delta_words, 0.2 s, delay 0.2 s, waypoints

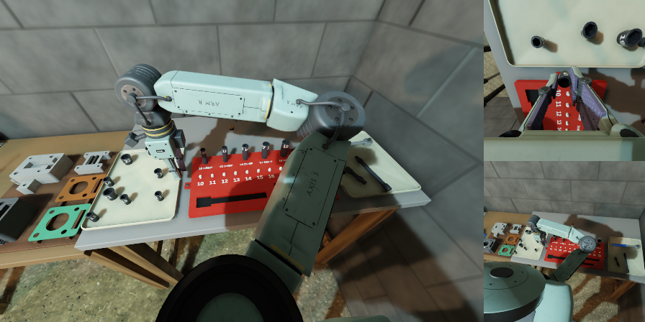R -190 390 328, -1 100 1, -13 -1 99, 20. Base. Camera 459, 0 73 69, 100 0 0

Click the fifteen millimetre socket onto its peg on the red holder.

R right 112 up 7 away 19 tipright 1 close 20 B500500500
